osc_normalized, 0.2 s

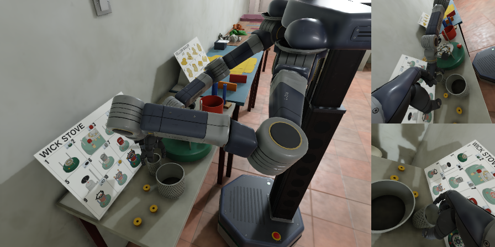R 537 268 79, 0 0 -100, 79 62 0, 47, tips 15 5 125, 15 89 125, 6 43 74, -10 41 66, -21 39 59. L 472 402 264, 0 0 -100, -25 97 0, 39, tips 15 -20 124, 23 -73 126, 6 -74 126, -10 -40 65, -21 -39 60. Base. Camera 265 828 700, 18 -78 -59, -98 -20 -4

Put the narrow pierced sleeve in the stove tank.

[0.000, 0.000, 0.000, 0.000, 0.000, 0.000, 0.14, 0.001, 0.018, 0.001, 0.002, -0.024, 0.001, 0.000, 0.000, 0.000, 0.000, 0.000, 0.000, 0.000, 0.000, 0.000, 0.000, 0.000, 0.000, 0.000, 0.000, 0.000, 0.19, 0.000, 0.000, 0.000, 0.000, 0.000, 0.000, 0.000, 0.000, 0.000, 0.000, 0.000, 0.000, 0.000, 0.000, 0.000, 0.000, 0.000, 0.000]
